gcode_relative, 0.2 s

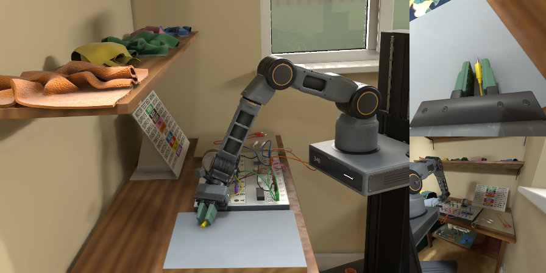R 646 69 42, 58 61 -54, 72 -69 0, 17. Base. Camera 1025 1191 676, -32 -90 -31, -93 35 -6

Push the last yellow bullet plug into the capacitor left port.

G91 G1 X-0.4 Y-0.1 Z0.2 A-0.3 B0.1 C0.1 S0.0
